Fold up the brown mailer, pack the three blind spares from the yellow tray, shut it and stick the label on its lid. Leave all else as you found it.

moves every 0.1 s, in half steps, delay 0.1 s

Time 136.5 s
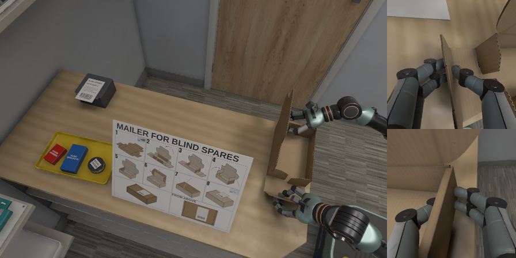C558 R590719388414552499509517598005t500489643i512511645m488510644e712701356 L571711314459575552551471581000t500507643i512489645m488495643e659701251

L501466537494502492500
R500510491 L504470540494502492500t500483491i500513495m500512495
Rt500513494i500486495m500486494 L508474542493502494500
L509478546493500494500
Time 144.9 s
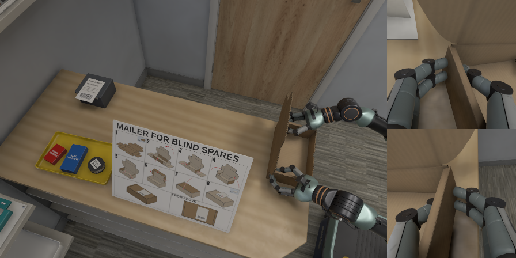C558 R590719387414551500511518598005t500488644i512510645m488510644e712701355 L571716334438549561559477578015t500520645i512487645m488487645e677706264

L496500495517500495500
L498498496519500494500
L498498496521500493500
L497498499521500493500t500476489i500510496
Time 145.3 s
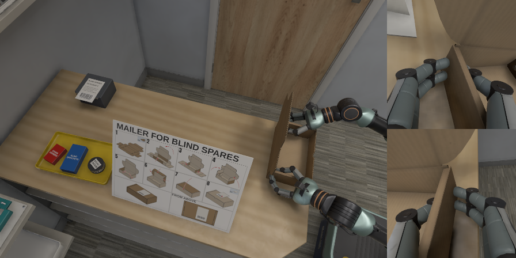C558 R590719387414551500511517598005t500488644i512510645m488510644e712701355 L571717334440543567557464574016t500521645i512490644m488486645e676707260

L497498499519500494500
L497498499514500496500
Li500508497m500516494
hold
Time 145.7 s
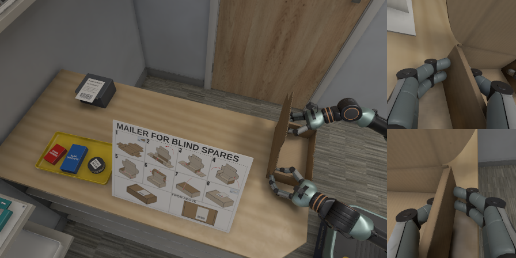C558 R590719387414551501511517598005t500488644i512510645m488510644e712701355 L571717334440539570556458572016t500522646i512490644m488485645e676707258

hold
hold
L500500500500500500500
hold
hold
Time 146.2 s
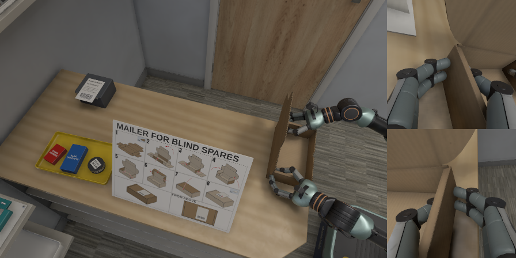C558 R590719387414551501511517598005t500488644i512510645m488510644e712701355 L571717334439540569556460573016t500521645i512490644m488485645e677707259

hold
L500498500
L500498500507502497500
L498496501509504496500t500485494i500504498m500509497
Lt500497500i500501500m500502500
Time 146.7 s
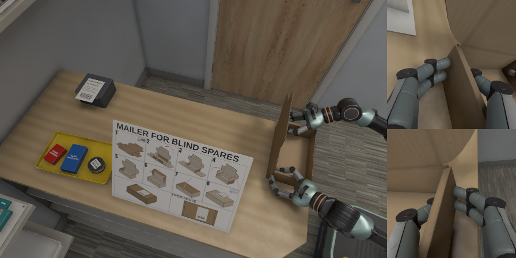C558 R590719387414551501511517598005t500488644i512510645m488510644e712701355 L571717334440539570556458572016t500521646i512490644m488485645e677707259

L501498502500502496500t500501500i500499500m500499500
L502500505489500490500
L503502507478498485500i500499500
L503504507472496482500
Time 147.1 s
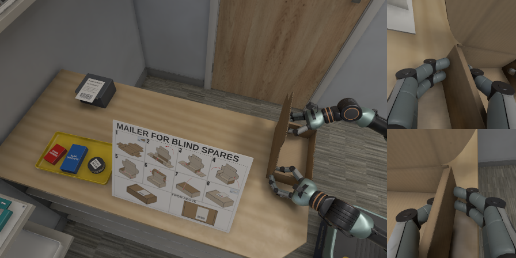C558 R590719387414551501511517598004t500489644i512510645m488511644e712701355 L571717334442548566553460575021t500525646i512488644m488483645e675706261

L503506507470496482500
L504508505470496482500
L505508507470496482500t500497499m500501500
L505506507470496481500
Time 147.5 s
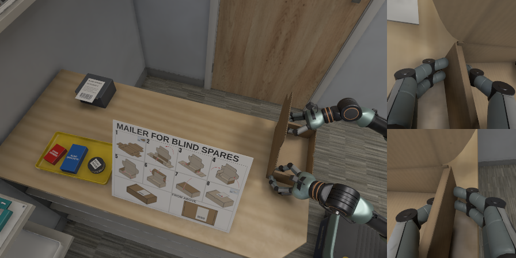C558 R590719387414551501511517598004t500489644i512510645m488510644e712701355 L572718335447565554547469583021t500524646i512487644m488483645e672703267

L503504507468496481500t500497499
L503508507469496483500t500497499i500503499
L505508507474496485500t500499500i500496502m500501502
L504506500
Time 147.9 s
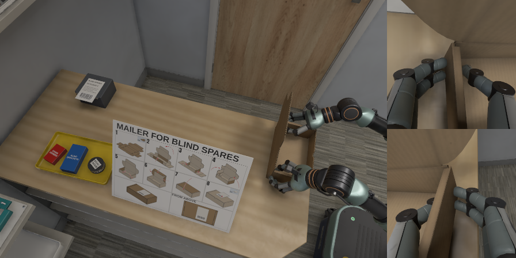C558 R590719387414552501511517598005t500489644i512510645m488510644e712701355 L572719335455582535541484590022t500524646i512485645m488484646e665695278

L502504495t500497500i500499501m500499501
Lt500488496i500509497m500506497
L499500498t500479492i500514495m500512495
Lt500476489i500516493m500515493
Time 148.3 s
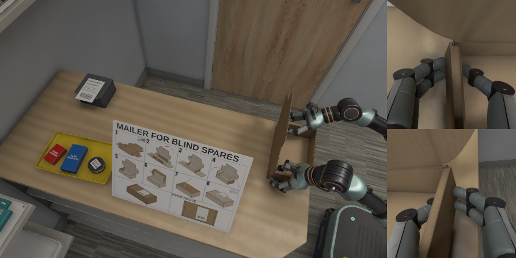C558 R590719387414551500511518598005t500488644i512510645m488510644e712701355 L573720335456583534540485590020t500522645i512485646m488485646e665695279

R504512500 Lm500514494
Lt500477491i500516494m500515494
L499500498502500499500t500478491i500516494
L499498498509500496500t500480492i500516494
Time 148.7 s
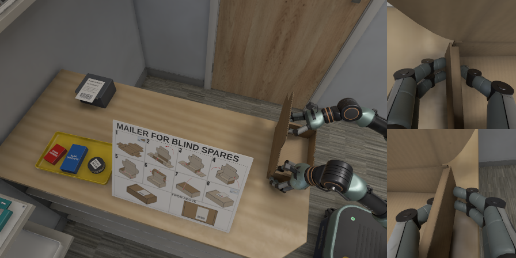C558 R590719387414551500511518598005t500488644i512510645m488510644e712701355 L573720335457583534540484590015t500518644i512486645m488486645e664695278

L499496498517500495500
L499496498521502493500
L500496500521502493500t500482492i500515494m500515494
L500496500521500493500
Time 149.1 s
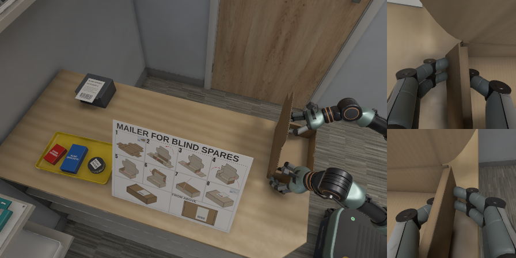C558 R590719387414551500510517598004t500488644i512510645m488510644e712701355 L572719334460580545539471587005t500512642i512490644m488489644e662696273

L503498501521500493500t500486494i500514494m500515494
L503498501521500493500
L502498504519500494500
L502496505512500497500
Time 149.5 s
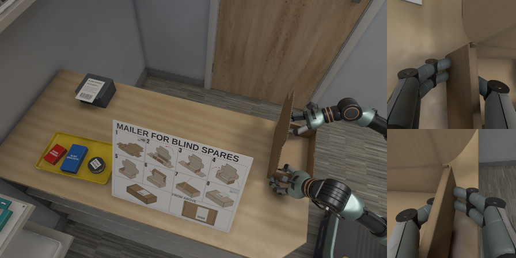C558 R590719387414551500510517598004t500488644i512510645m488510644e712701355 L572719333464575555537458583006t500514644i512492644m488489644e661698267

Lt500483492i500512495
hold
hold
hold
L502500505504502514500
